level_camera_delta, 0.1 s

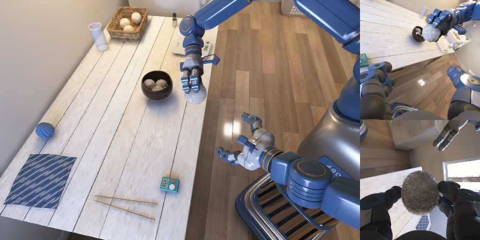R 37 530 504, 3 50 -86, -32 -81 -49, 57, tips 0 -41 115, 15 39 117, -15 39 117. L 144 513 303, -43 47 77, 52 -56 64, 95, tips 0 60 116, 15 -58 117, -15 -58 117. Camera 811, -2 82 58, 100 3 0

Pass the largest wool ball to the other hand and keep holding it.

R528498457487500492484t500504500i500497500m499497500 L497502507508510511501t500500500i500500500m500500500
